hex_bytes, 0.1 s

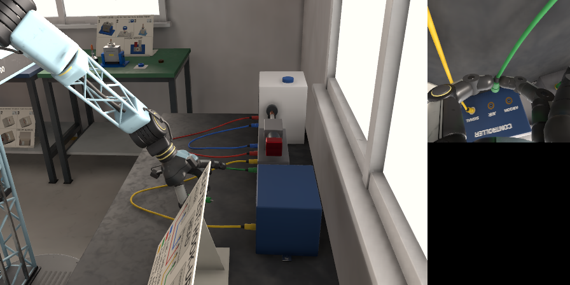R -54 701 1065, 52 86 2, 35 -23 91, 7, tips 0 -21 157, 30 123 159, 0 10 160, -30 126 155. Camera 749, -2 43 90, 100 4 0

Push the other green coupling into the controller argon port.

75682E86678685578EFFF800800800800800800800800800800800800
